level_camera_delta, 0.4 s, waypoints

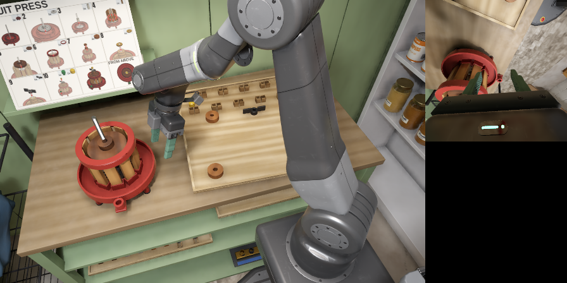R -174 640 551, -27 94 -19, 58 0 -81, 65. Base. Camera 833, -4 75 66, 100 5 0

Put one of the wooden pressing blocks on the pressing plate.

R621572530475459525505 B500500500
